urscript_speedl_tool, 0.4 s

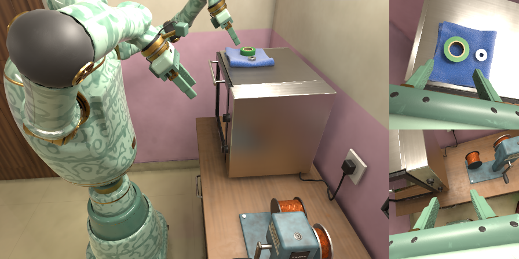R -22 299 590, 59 81 1, 3 0 -100, 61. L 149 293 989, 53 85 2, 3 0 -100, 76. Camera 1557, -2 60 80, 100 4 0

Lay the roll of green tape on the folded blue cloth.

speedl(in_tool([0.000, 0.000, 0.000, 0.00, 0.00, 0.00]), a=5) # right
rq_move(114) # right
speedl(in_tool([-0.161, 0.000, -0.132, 0.00, 0.00, 0.00]), a=5) # left
rq_move(79) # left
